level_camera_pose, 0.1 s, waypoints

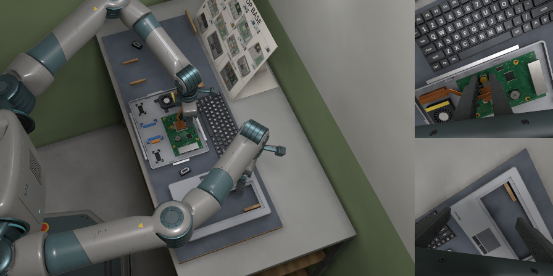R 143 1539 703, 0 100 0, -35 0 -94, 128. L -47 1624 948, 0 100 0, 12 0 -99, 21. Base. Camera 2510, 1 88 48, 100 -1 0
R536885426500600500465500406128 L488906487500600500512500401021 B500500500

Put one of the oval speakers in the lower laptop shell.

R536885426500600500466500406128 L483898495500600500530500405021
